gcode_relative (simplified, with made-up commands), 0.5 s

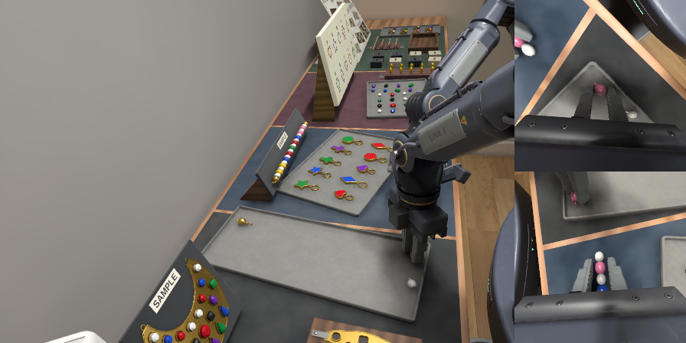R 348 -12 856, -2 57 -82, 100 4 0, 23. L 312 116 863, 0 0 -100, -71 71 0, 21. Base. Camera 205 719 1440, 49 -69 -53, -85 -50 -14

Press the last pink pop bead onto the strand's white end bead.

T1 G91 G1 X-0.5 Y0.1 Z0.4
T2 G91 G1 X0.4 Y0.1 Z-3.4 A0.0 B0.0 C0.0 S18.4
